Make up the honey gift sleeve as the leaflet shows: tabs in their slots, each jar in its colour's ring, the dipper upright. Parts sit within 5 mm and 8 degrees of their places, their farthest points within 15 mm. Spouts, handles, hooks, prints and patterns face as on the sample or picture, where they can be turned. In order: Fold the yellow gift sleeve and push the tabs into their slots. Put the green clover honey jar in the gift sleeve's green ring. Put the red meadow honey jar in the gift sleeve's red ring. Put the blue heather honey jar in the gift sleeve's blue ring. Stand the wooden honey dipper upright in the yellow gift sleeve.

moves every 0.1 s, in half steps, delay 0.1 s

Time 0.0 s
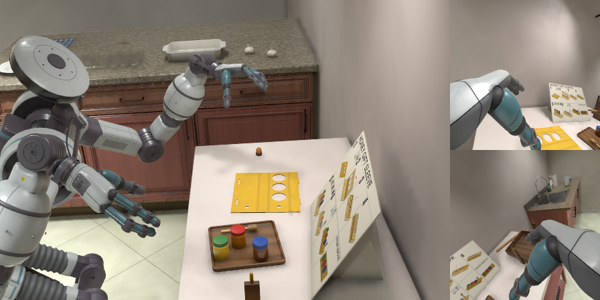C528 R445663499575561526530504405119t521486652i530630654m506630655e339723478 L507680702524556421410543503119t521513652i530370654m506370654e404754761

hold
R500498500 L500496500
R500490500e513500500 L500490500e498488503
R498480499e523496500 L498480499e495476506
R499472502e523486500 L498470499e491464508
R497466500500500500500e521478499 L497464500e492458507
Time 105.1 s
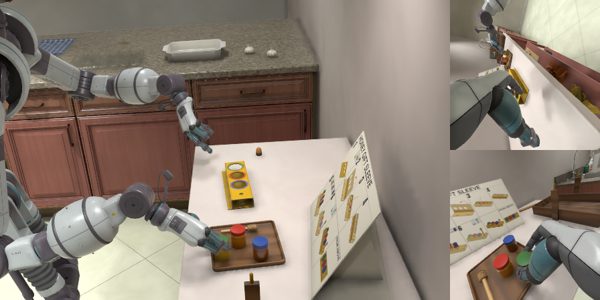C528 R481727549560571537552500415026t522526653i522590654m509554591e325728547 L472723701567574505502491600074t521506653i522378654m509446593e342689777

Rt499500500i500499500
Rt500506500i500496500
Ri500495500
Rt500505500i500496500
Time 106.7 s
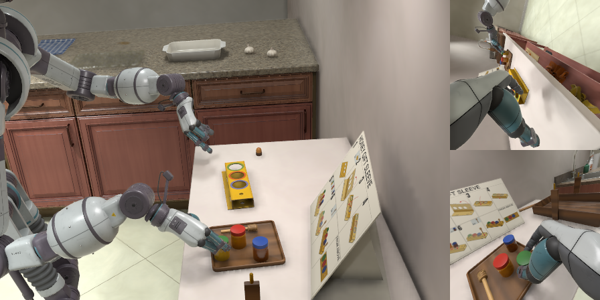C528 R481727549560571537552500415020t521530653i522587654m509555583e325728547 L472723701567574505502491600074t521506653i522378654m509446593e342689777

hold
hold
R501454498t503523494m500501498
R502412501e536494475
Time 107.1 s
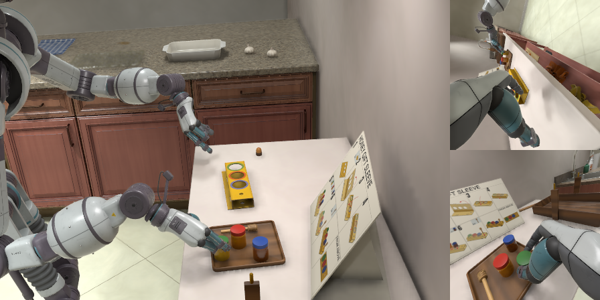C528 R481725549560571537552500415020t521530653i522587654m509555580e326728546 L472723701567574505502491600074t521506653i522378654m509446593e342689777

R503392512498498499500e548492472
R504414531499496502500e548494482
R509446563500490500500e543502504
R514474592500486500500e536506519
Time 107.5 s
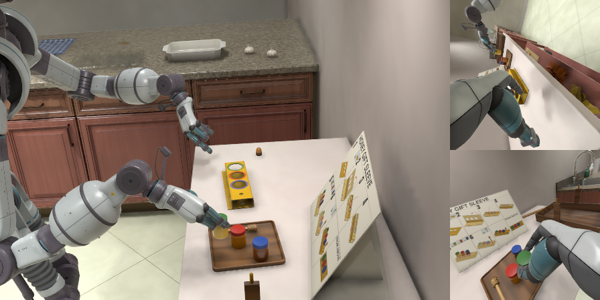C528 R482707555559571538555500416021t521530653i522587654m509556578e336727543 L472722701567574506502491600074t521506653i522378654m509446593e342688777

R513500612500484500500e530512529
R515498616501484498500e531510535
R514502618500484500500e531510538
R514500618500484500500e535510540
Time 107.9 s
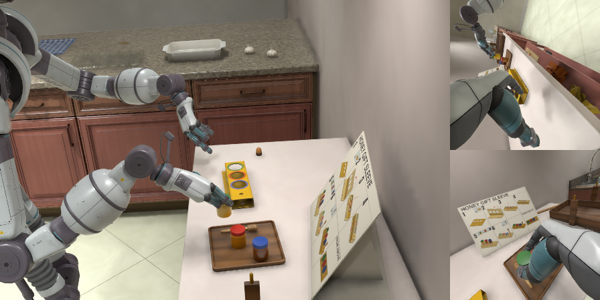C528 R485707578555571544563499422021t521530653i522587654m509556578e342729550 L472723701567574506502491600074t521506653i522378654m509446593e342689777

R514502618500482500500e536510541
R512506617502482501500e535510543
R515500616503484500500e536506544
R515500616501484498500
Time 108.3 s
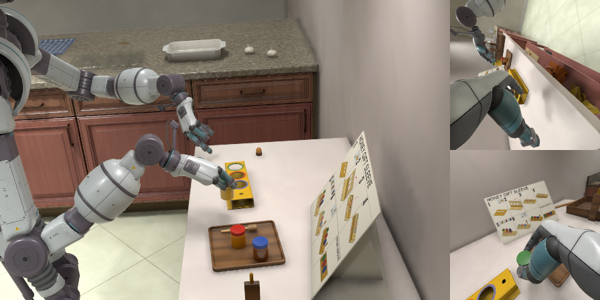C528 R487708601549571550571500430021t521530653i522587654m509556578e349731559 L472723701567574506502491600074t521506653i522378654m509446593e343689777

R514502618500482500500
R514502618500482500500e545498530
R514500618500484500500e555490508
R513502615501484498500e554490509
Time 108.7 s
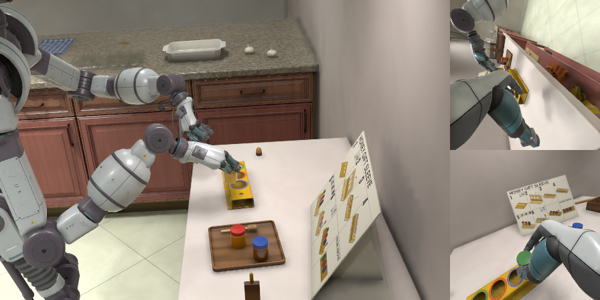C528 R490708626543571555579499439021t521530653i522587654m509556578e358731565 L472723701567574506502491600074t521506653i522378654m509446593e342689777

R515504614503484500500e546494532
R513506612502484501500e553492524
R512514607500484500500e554486509
R511528596500486500500e540490514
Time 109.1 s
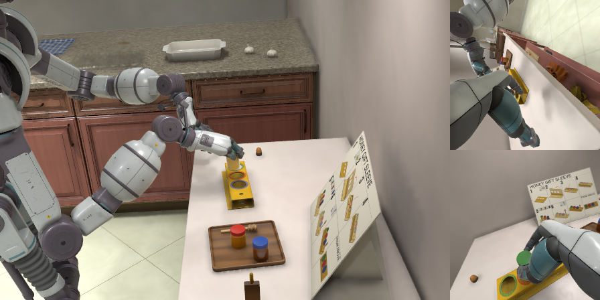C528 R493710648537571559585499447021t521530653i522587654m509556578e369729570 L472723701567574506502491600074t521506653i522378654m509446593e342689777

R510542587502488501500e523496523
R508542577503492500500e530490504
R504530549501494498500e528488487
Re515492484
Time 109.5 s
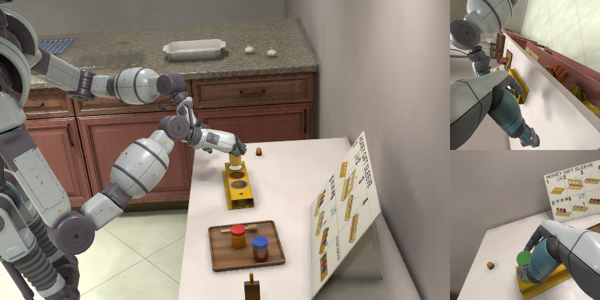C528 R495718664534571562588500453021t521530653i522587654m509556578e375727571 L472723701567574506502491600074t521506653i522378654m509446593e342689777

hold
hold
hold
hold
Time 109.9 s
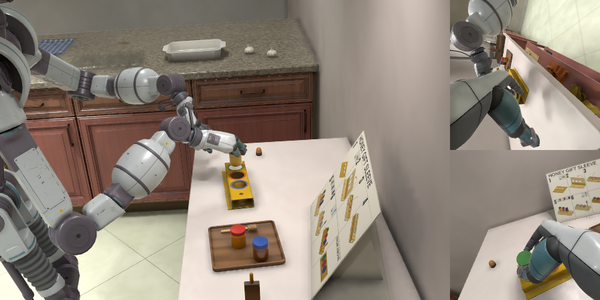C528 R494718664533571562588500453021t521530653i522587654m509556578e375727571 L472723701567574505502491600074t521506653i522378654m509446593e342689777

hold
R498500496
R496502492
R498506493
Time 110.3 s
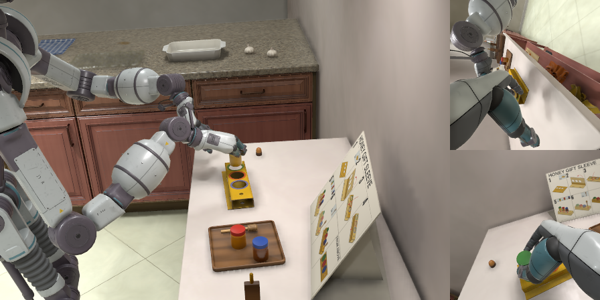C528 R494718663533571562588500453021t521530653i522587654m509556578e375727570 L472723701567574505502491600074t521506653i522378654m509446593e342689777

R500510497
R500512500
R499512502
R499512502
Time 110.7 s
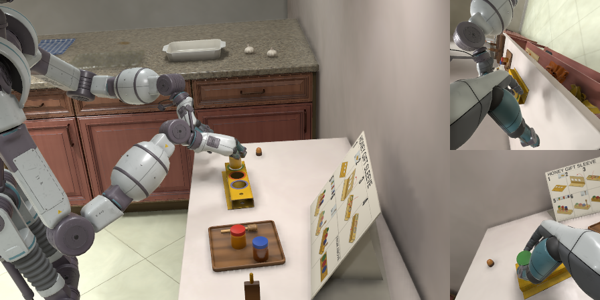C528 R494720663533571562588500453021t521530653i522587654m509556578e374727570 L472723701567574505502491600074t521506653i522378654m509446593e342689777

R500512500
R498512499
R498512499
R500512500
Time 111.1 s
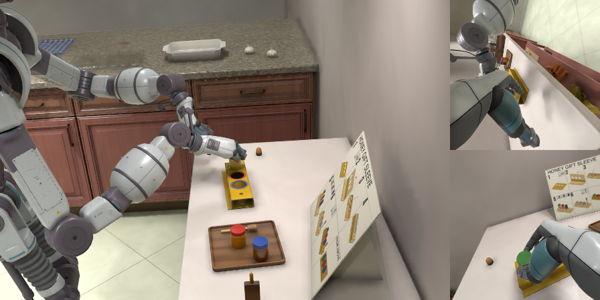C528 R494723663533571562588500453021t521530653i522587654m509556578e372728569 L472723701567574505502491600074t521506653i522378654m509446593e342689777

R500510500
R500510500
R500512500
R500512500
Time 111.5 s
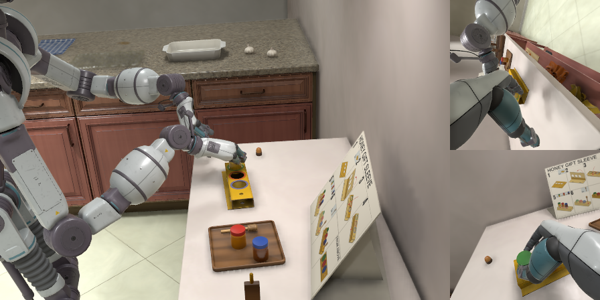C528 R494725663533571562588500453021t521530653i522587654m509556578e371728570 L472723701567574505502491600074t521506653i522378654m509446593e342689777

R500512500t504523494
R498512499
R498512499e499500494
R500512500e501498496
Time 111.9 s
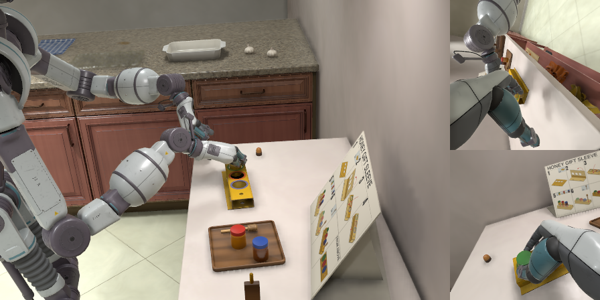C528 R494728663533571562588500453021t522530653i522587654m509556578e370728569 L472723701567574505502491600074t521506653i522378654m509446593e342689777

R500510500
R500506500
hold
R500500500 L500498500
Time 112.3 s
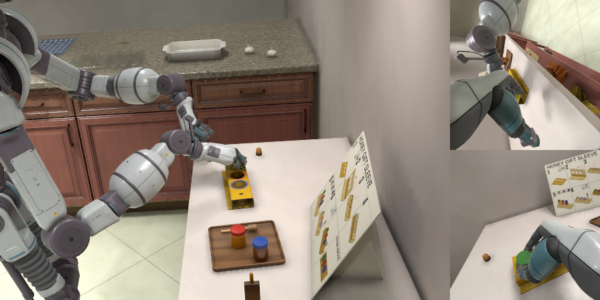C528 R494728663534570562588499453021t523530653i522587654m509556578e370728569 L472723701567574505502491600074t521506653i522378654m509446593e342689777

hold
L502498501
hold
hold
hold
